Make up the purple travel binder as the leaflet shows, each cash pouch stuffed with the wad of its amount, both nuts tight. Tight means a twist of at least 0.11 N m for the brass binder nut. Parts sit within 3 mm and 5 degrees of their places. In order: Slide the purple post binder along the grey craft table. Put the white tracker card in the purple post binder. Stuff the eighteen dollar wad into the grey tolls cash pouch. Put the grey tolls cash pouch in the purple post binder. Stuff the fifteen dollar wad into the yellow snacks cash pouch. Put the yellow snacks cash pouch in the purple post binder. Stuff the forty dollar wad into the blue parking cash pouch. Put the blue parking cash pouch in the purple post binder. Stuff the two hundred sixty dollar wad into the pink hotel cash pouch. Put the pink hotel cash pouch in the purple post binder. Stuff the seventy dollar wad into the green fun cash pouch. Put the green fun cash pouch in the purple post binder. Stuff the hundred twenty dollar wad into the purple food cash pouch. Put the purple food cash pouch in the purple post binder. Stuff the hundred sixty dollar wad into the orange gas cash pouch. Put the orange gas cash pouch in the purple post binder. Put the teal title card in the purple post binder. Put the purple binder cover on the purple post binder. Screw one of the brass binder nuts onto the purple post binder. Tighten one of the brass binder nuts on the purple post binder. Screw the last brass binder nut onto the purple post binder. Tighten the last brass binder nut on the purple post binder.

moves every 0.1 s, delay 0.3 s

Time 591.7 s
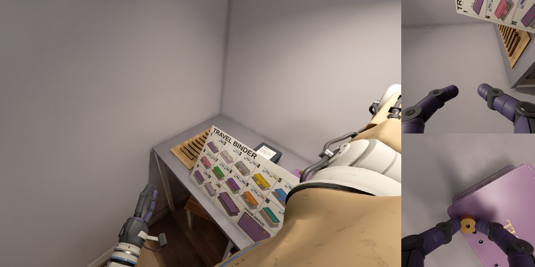C539 R645649343499600500400499498014t500484645i500515646e608538321 L461608316514500599500600500024t500520646i500480646e411602208 E460539

R500498499500559500500
R500498498500559500500
R499498498500560500500
R499498498500560500500
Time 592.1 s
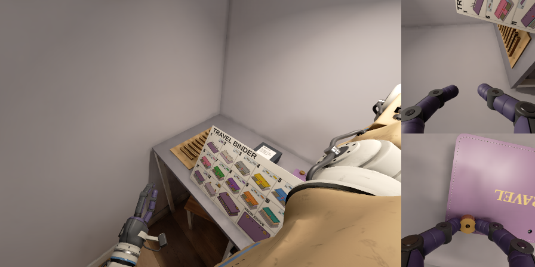C539 R645649343499600500432499573014t500484645i500514646e609537320 L461608316514500599500600500024t500520646i500480646e411602208 E460539

R500498499500559500500
R500498499500552500500
R499498498500542500500
R499498498500526500500
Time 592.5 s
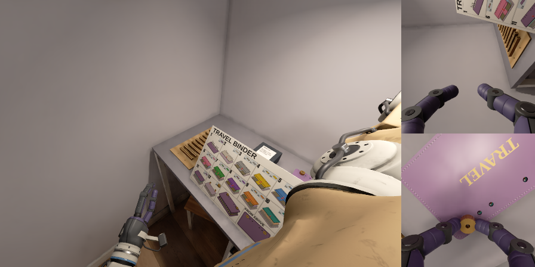C539 R645649343499600500511500599014t500484645i500514646e610537318 L461608316514500599500600500024t500520646i500480646e411602208 E460539

R499498499500512500500
hold
hold
R499498498500500500500t500509497i500486495
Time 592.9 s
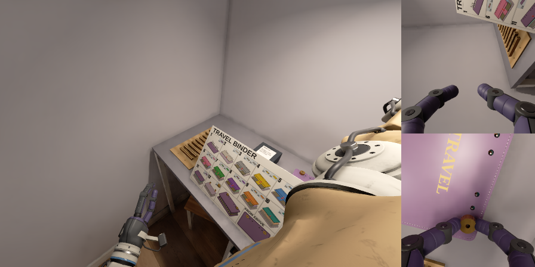C539 R645649343500600500551500586014t500484645i500514646e611537317 L461608316514500599500600500024t500520646i500480646e411602208 E460539

R499497498499498499500t500503499i500495499
R499497498499487499500t500499500i500501500
R499497498500473500500t500497500i500503500
R499497499500458501500t500497500
R500498498500447500500
